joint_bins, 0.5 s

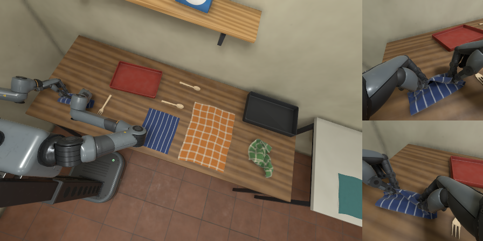R joints 36 50 -74 133 17 -66 109, 409 28 69, -15 49 -86, 98 -6 -21, 0, tips 16 40 124, 24 50 125, 6 48 125, -14 43 56. L joints 44 88 -84 141 17 -36 107, 424 122 84, -11 -44 -89, -99 3 10, 0, tips 16 -38 125, 24 -51 125, 6 -48 125, -14 -43 56. Torso joints 707. Base. Camera 50 -585 1146, 35 -2 -94, 24 -96 11

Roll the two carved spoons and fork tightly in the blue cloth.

125 142 116 133 90 142 117 0 128 128 128 128 128 128 128 128 128 128 128 128 98 127 135 130 65 123 155 0 128 128 128 128 128 128 128 128 128 128 128 128 129 128 128 128
